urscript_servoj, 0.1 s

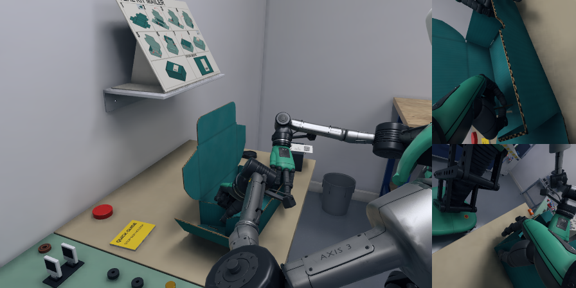R joints 55 30 -47 72 95 -100 -102, 478 -129 34, 4 16 -99, -68 73 9, 63, tips 13 40 124, 21 89 128, 5 147 108, -12 63 124, -25 61 109. L joints 55 43 -68 110 31 -66 2, 515 113 23, 32 38 -87, -60 79 13, 0, tips 11 -35 108, 20 -49 107, 6 -46 63, -10 -43 55, -22 -42 51. Torso joints 290. Base. Camera 66 636 521, 63 -69 -37, -74 -68 1
servoj([0.9634, 0.5311, -0.8163, 1.2567, 1.6619, -1.7427, -1.7865]) # right
rq_move(89) # right
set_thumb([0.013, 0.040, 0.124]) # right
set_index([0.021, 0.089, 0.128]) # right
set_middle([0.005, 0.147, 0.108]) # right
set_ring([-0.012, 0.063, 0.124]) # right
set_little([-0.025, 0.061, 0.109]) # right
servoj([0.9523, 0.7550, -1.1843, 1.9245, 0.5483, -1.1470, 0.0407]) # left
rq_move(255) # left
set_thumb([0.011, -0.035, 0.108]) # left
set_index([0.020, -0.049, 0.107]) # left
set_middle([0.006, -0.046, 0.063]) # left
set_ring([-0.010, -0.043, 0.055]) # left
set_little([-0.022, -0.042, 0.051]) # left
set_torso([0.290])
set_base([0.000, 0.000, 0.0000])

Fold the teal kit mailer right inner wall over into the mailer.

servoj([0.9618, 0.5290, -0.8176, 1.2514, 1.6597, -1.7406, -1.7913]) # right
rq_move(95) # right
set_thumb([0.011, 0.043, 0.123]) # right
set_ring([-0.012, 0.062, 0.123]) # right
set_little([-0.024, 0.061, 0.109]) # right
servoj([0.9512, 0.7551, -1.1845, 1.9225, 0.5498, -1.1429, 0.0400]) # left
rq_move(254) # left
set_thumb([0.017, -0.060, 0.088]) # left
set_index([0.023, -0.036, 0.100]) # left
set_middle([0.006, -0.045, 0.063]) # left
set_ring([-0.011, -0.043, 0.056]) # left
set_little([-0.021, -0.041, 0.052]) # left
set_base([0.000, 0.000, 0.0005])
